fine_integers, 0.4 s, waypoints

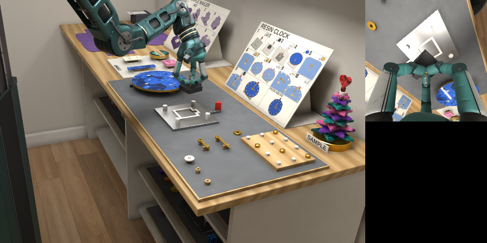R 441 279 971, 1 1 -100, -72 69 0, 2, tips 0 -9 135, 8 4 136, -9 5 136. Base. Camera 320 -984 1467, 7 89 -45, 100 -6 4
44086,27872,97147,-12261,28815,65,212,0,-913,13549,764,441,13621,-876,506,13610,0,0,0

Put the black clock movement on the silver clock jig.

42956,27503,90851,-8536,30178,31,274,0,572,12418,-1135,-359,11922,1123,-394,11812,-2,0,0
